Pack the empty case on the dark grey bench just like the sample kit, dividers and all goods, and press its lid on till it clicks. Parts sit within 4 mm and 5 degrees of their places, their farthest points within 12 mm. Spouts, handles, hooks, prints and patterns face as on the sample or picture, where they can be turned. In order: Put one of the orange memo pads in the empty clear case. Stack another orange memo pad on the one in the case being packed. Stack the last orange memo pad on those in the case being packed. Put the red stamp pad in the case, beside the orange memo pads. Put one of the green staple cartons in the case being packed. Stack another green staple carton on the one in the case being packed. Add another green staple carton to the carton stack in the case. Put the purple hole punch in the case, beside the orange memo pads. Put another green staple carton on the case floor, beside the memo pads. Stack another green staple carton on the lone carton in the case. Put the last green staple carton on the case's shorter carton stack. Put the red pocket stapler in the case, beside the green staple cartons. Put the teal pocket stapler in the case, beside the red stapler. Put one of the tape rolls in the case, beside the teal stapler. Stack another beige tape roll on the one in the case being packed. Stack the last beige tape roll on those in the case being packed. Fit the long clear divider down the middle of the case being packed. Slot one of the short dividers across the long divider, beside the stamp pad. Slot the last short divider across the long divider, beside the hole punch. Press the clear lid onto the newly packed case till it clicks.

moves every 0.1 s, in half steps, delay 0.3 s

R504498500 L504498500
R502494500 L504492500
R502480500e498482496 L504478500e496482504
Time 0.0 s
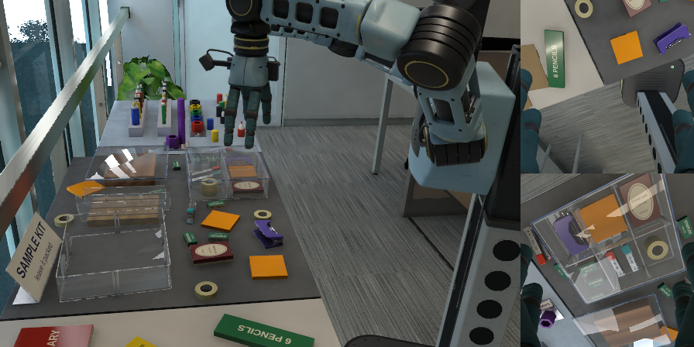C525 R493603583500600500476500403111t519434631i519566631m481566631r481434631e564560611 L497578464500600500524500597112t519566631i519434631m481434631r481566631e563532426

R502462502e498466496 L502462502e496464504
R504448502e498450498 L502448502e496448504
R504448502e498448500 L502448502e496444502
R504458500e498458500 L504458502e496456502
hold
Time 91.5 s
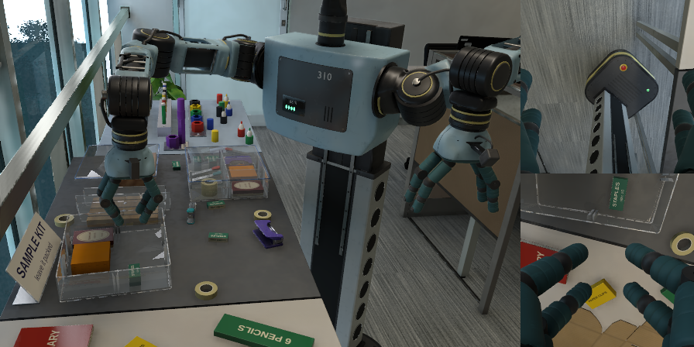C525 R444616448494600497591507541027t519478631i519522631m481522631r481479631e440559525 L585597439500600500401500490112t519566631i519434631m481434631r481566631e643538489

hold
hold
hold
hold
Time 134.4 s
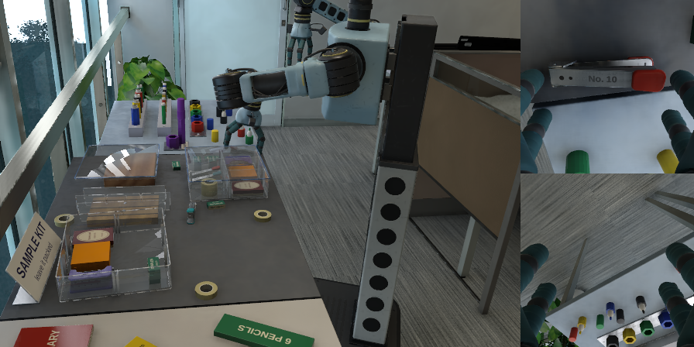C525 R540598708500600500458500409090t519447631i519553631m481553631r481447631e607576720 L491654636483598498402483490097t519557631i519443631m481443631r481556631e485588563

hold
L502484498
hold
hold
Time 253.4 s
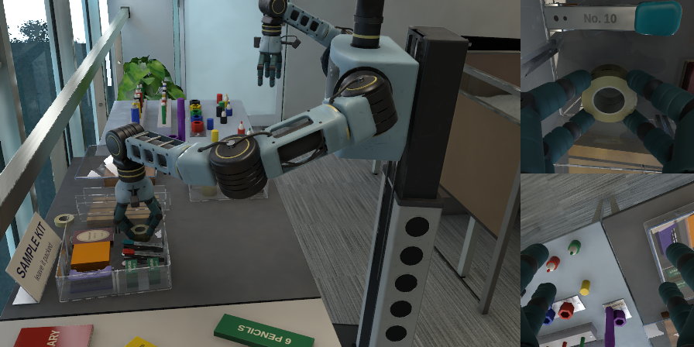C525 R511598637500600500478500402090t519447631i519553631m481553631r481447631e574577663 L435655501507600502403507477026t519522630i519480630m481481630r481522630e493593455

hold
Li500497500m500496500
Lt499501501m500496501r500501501
Li500497501m500496501
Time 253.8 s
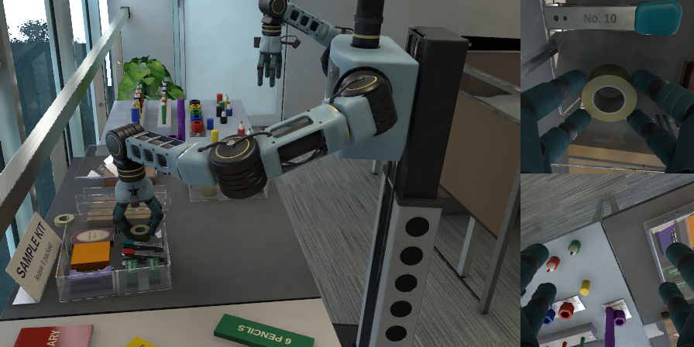C525 R511598637500600500478500402090t519447631i519553631m481553631r481447631e574577663 L435655501507600502403507477034t519526630i519476630m481477630r481526630e493593455

Lr500501501
Lm500498500r500501500
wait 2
L502486498
L502470498t500501500
L502442498
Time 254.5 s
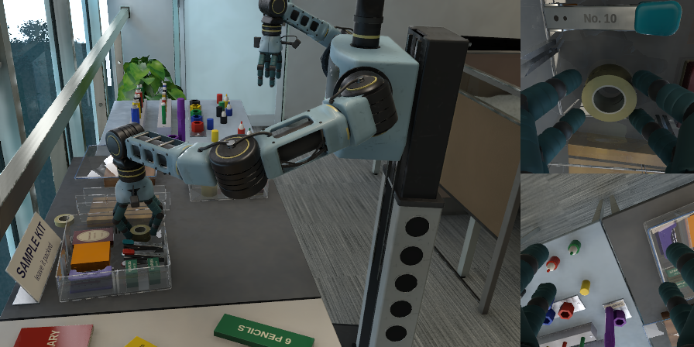C525 R511598637500600500478500402090t519447631i519553631m481553631r481447631e574577663 L435655501507600502403507477038t518527631i519472631m481473631r481527631e493593455

L502414498
L502380498
L502356498
L502350498
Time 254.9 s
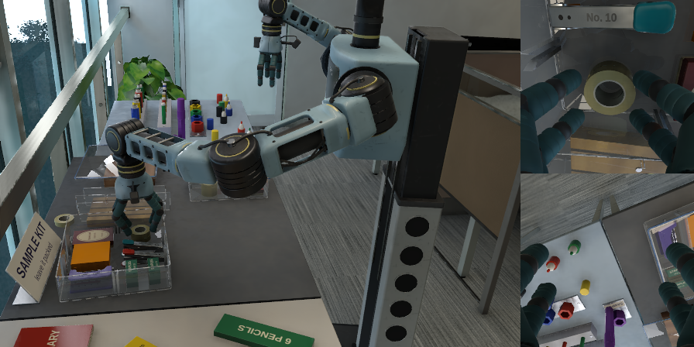C525 R510598637500600500478500402090t519447631i519553631m481553631r481447631e574577663 L435650501507600502403507477039t518528631i519472631m481472631r481527631e493591454

L502360498
L504390498
L502422498e494460504
L502454498e496474504
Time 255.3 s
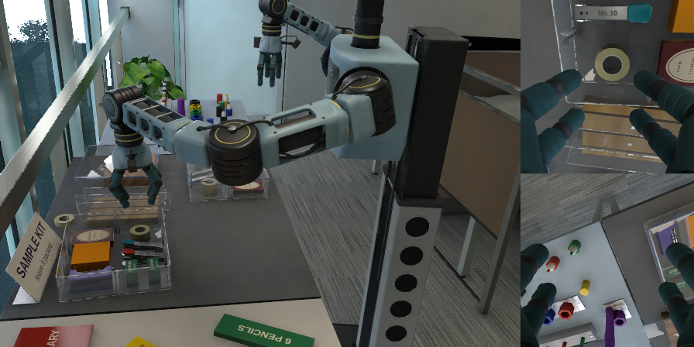C525 R511598637500600500478500402090t519447631i519553631m481553631r481447631e574577663 L435629501506600502403506476039t518528631i519472631m481472631r481528631e491582453

Le498482502
hold
hold
hold
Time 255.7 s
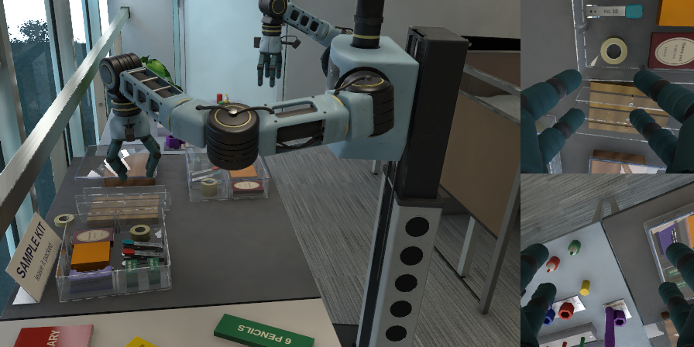C525 R511598637500600500478500402090t519447631i519553631m481553631r481447631e574577663 L435617501507600502403507477039t518528631i519472631m481472631r481528631e490577453

hold
B504501500
B514503500
B526505499
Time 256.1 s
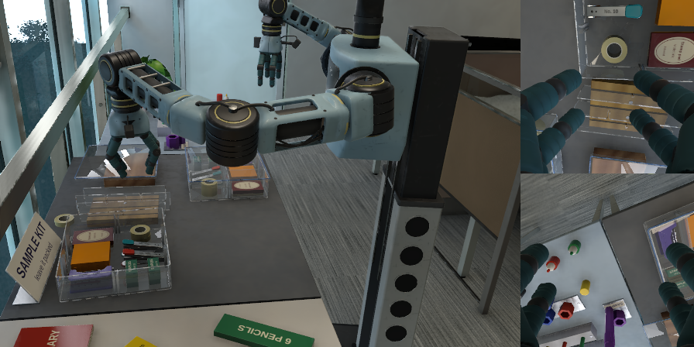C525 R511598637500600500478500402090t519447631i519553631m481553631r481447631e574577663 L435616501507600502403507477039t518528631i519472631m481472631r481528631e490576453

B534506499
B532506499
B522505500
hold
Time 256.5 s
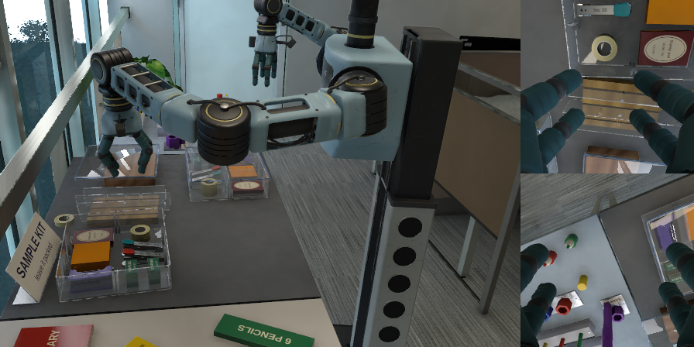C525 R502598636500600500478500402090t519447631i519553631m481553631r481447631e565576662 L426616500507600502403507477039t518528631i519472631m481472631r481528631e481576452

hold
B499500500
B502500500
B504500500
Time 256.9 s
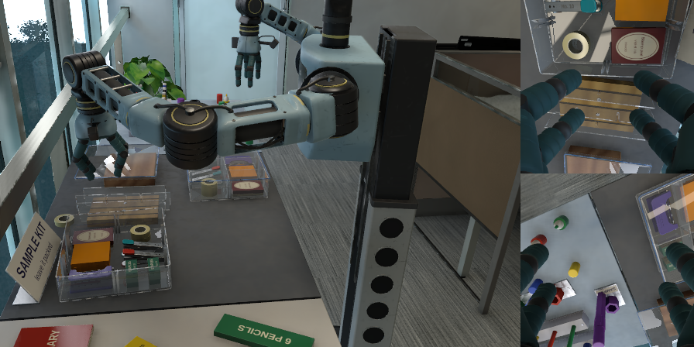C525 R496598634501600500478500402090t519447631i519553631m481553631r481447631e560577661 L420616498507600502403507477039t518528631i519472631m481472631r481528631e475576450

B505501500
B506501500
B507501500
B507501500
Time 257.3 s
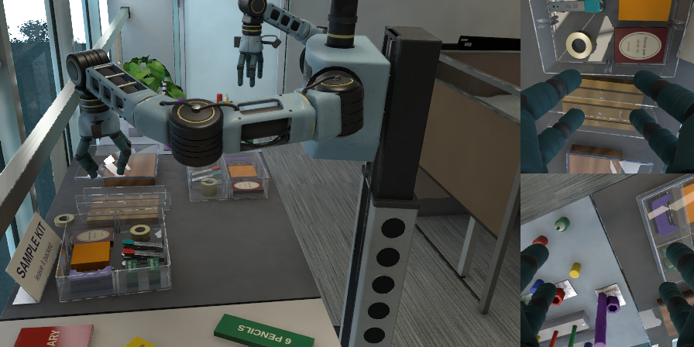C525 R494598635501600500478500402090t519447631i519553631m481553631r481447631e558576661 L418617499507600502403507477039t518528631i519472631m481472631r481528631e474577451

B507502499
B508502499
B509502500
B510502500
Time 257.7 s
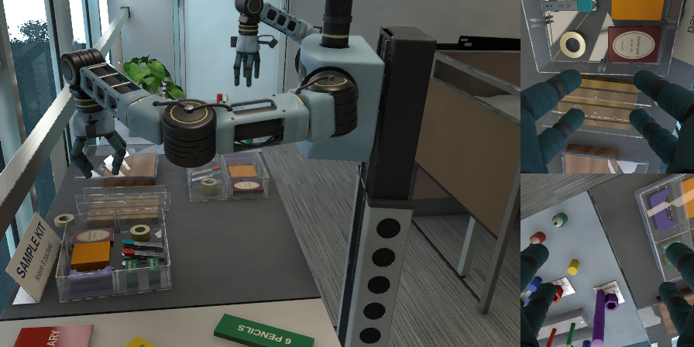C525 R492598634500600500478500402090t519447631i519553631m481553631r481447631e555577660 L416616498507600502403507477039t518528631i519472631m481472631r481528631e471576451

B510502500
B510502500
B510502500
B511502500
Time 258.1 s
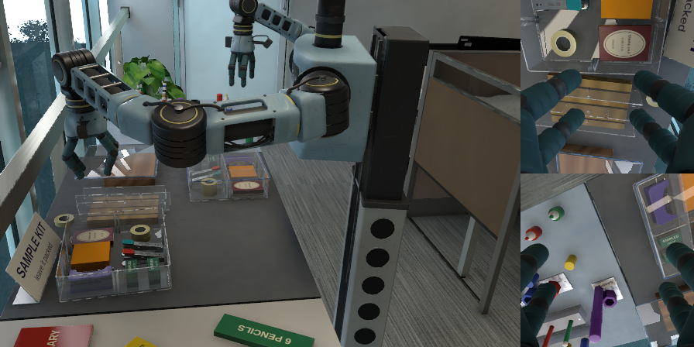C525 R488598633500600500478500402090t519447631i519553631m481553631r481447631e551577660 L412616498507600502403507477039t518528631i519472631m481472631r481528631e467576450

B511502500
B511502500
B511502499
B511502499
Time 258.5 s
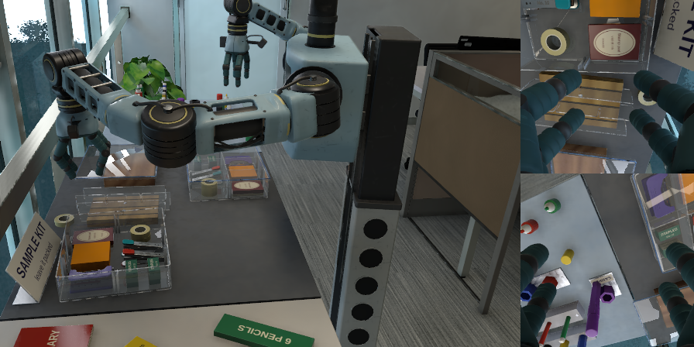C525 R483598633500600500478500402090t519447631i519553631m481553631r481447631e547577659 L407616497507600502403507477039t518528631i519472631m481472631r481528631e462576449

B511502500
B510503500
B510502500
B510502500
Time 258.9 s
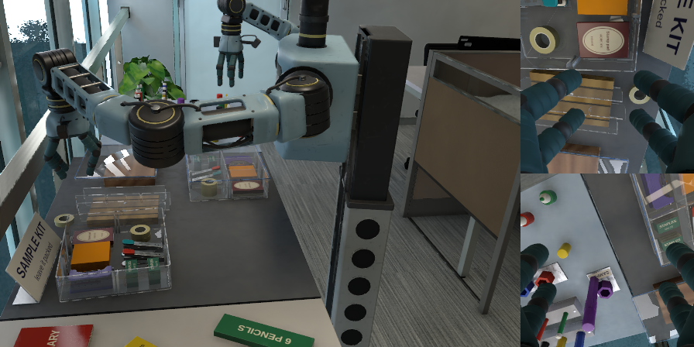C525 R479598632500600500478500402090t519447631i519553631m481553631r481447631e542577658 L403616497507600502403507477039t518528631i519472631m481472631r481528631e458576449

B509502500
B508502500
B508501500
B507501500
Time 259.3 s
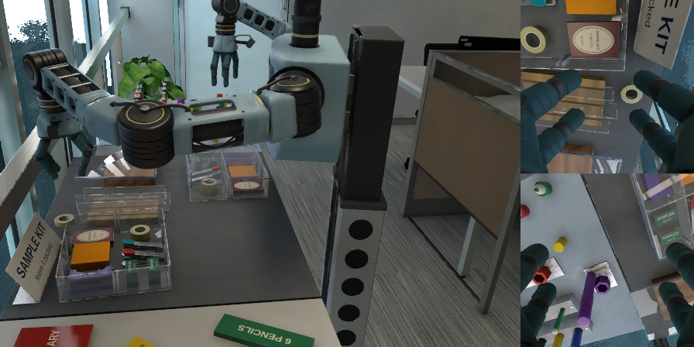C525 R475598632500600500478500402090t519447631i519553631m481553631r481447631e538577658 L398616496507600502403507477039t518528631i519472631m481472631r481528631e454576448

B506501499
B505501500
B505501500
B504501500
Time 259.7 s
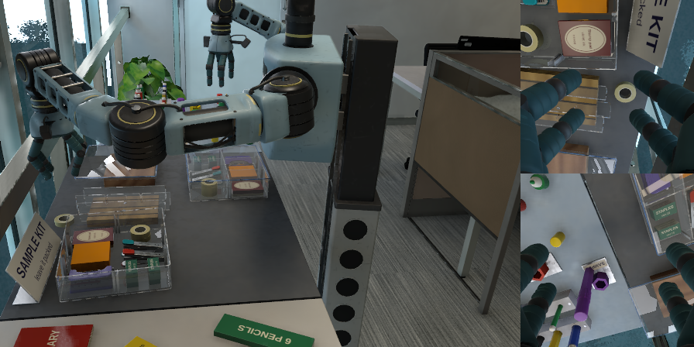C525 R472598631500600500478500403090t519447631i519553631m481553631r481447631e535577657 L395616496507600502403507477039t518528631i519472631m481472631r481528631e451576448

B503501500
hold
hold
hold
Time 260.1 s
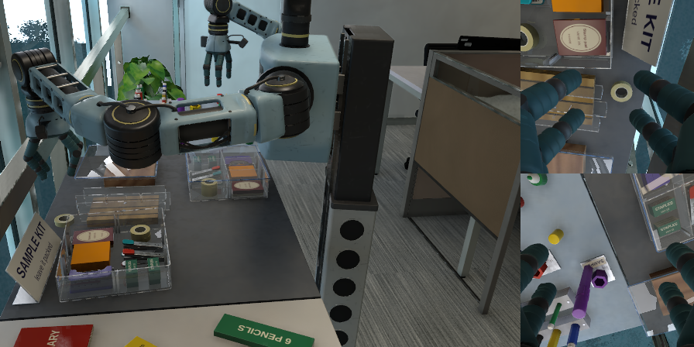C525 R470598631500600500478500403090t519447631i519553631m481553631r481447631e534577657 L394616495507600502403507477039t518528631i519472631m481472631r481528631e449576447

hold
hold
hold
hold
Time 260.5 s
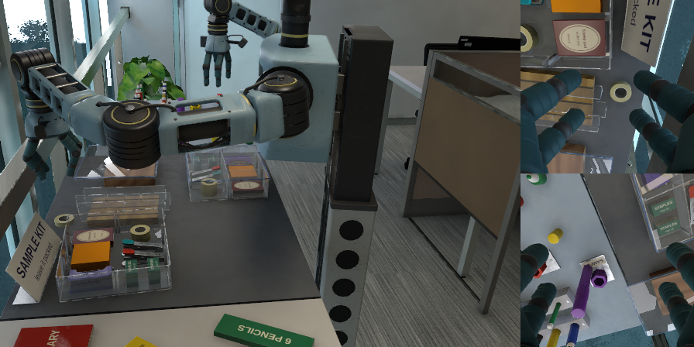C525 R470598631500600500478500402090t519447631i519553631m481553631r481447631e534577657 L394616495507600502403507477039t518528631i519472631m481472631r481528631e449576447

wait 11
L500510506500502500500t500502500i500498500m500498500r500502500
L495522514500504502500
L488550531500510504500
L480574549500514506500
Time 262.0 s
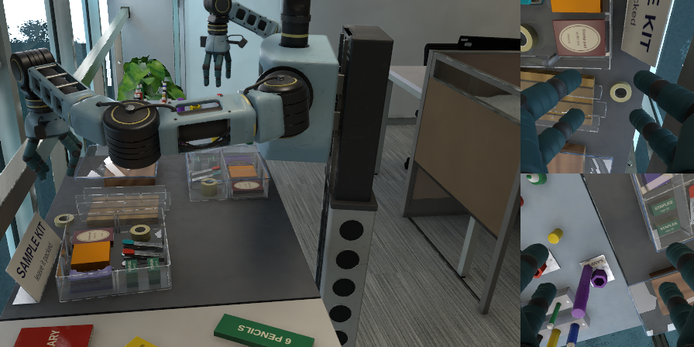C525 R470598631500600500478500402090t519447631i519553631m481553631r481447631e534577657 L394616495507600502403507477040t518528631i519472631m481472631r481528631e449577448

L473600567500520506500
L468616579500524508500
L468618581500524508500
L470610575500522510500
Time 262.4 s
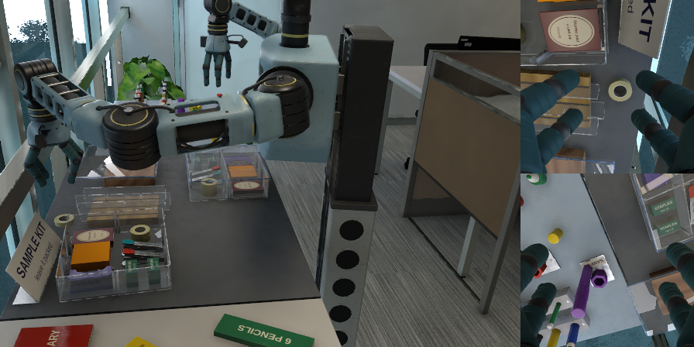C525 R470598631500600500478500402090t519447631i519553631m481553631r481447631e534577657 L391626502505600501402505483043t518530631i519471631m481471631r481529631e447580453

L479586557500516508500
L486560539500512508500
L493534522
hold
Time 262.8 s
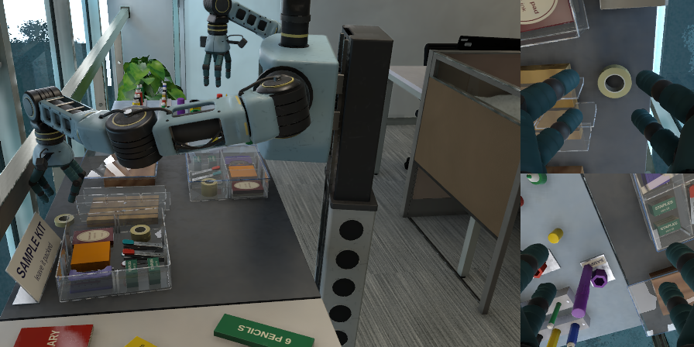C525 R470598631500600500478500402090t519447631i519553631m481553631r481447631e534577657 L385644514502600500400502495043t518530631i519471631m481471631r481529631e446585467

hold
hold
hold
L502510498502502500500
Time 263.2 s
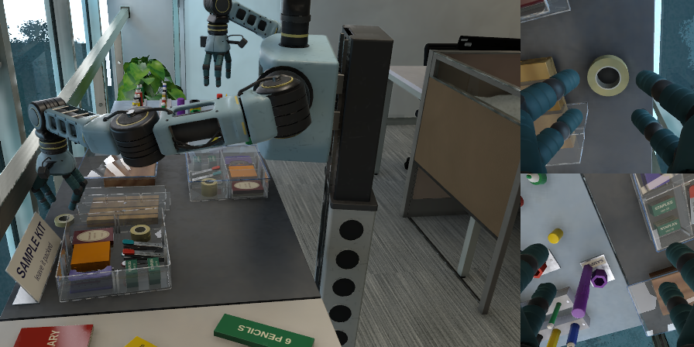C525 R470598631500600500478500402090t519447631i519553631m481553631r481447631e534577657 L384648517500600500400500498043t518530631i519471631m481471631r481529631e446587471

L502524496502504500500
L502544496500506500500
L502556498500506500500
L502554498
L502542498
